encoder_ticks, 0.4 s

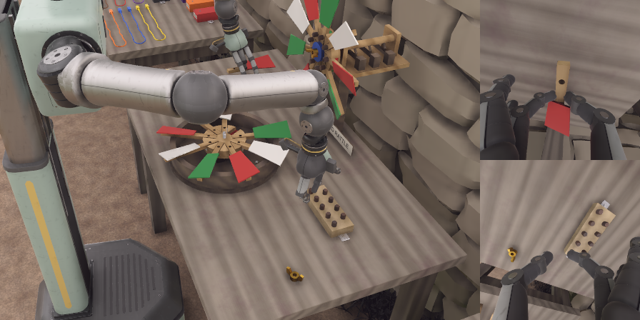R joints 108 46 -122 82 -69 15 82, 605 -360 144, 5 5 -100, 72 69 7, 22, tips 0 -20 145, 23 102 129, 0 19 146, -23 100 132. L joints 98 61 -115 96 -61 -5 48, 577 398 87, 23 -1 -97, -25 97 -7, 10, tips 0 15 144, 23 -77 145, 0 -13 146, -23 -78 145. Torso joints 746. Base. Camera 239 -1286 1049, 15 76 -63, 98 -19 1
3274,2572,661,2977,1266,2221,2982,22,0,-20,145,23,102,129,0,19,146,-23,100,132,3168,2741,741,3135,1358,1992,2599,10,0,15,144,23,-77,145,0,-13,146,-23,-78,145,746,0,0,2048

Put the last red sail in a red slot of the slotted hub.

3275,2572,662,2977,1265,2222,2981,23,0,-21,145,23,102,130,0,20,146,-23,103,128,3163,2647,799,3286,1284,1915,2933,0,0,-3,136,23,-77,145,0,14,132,-23,-78,145,745,0,0,2048
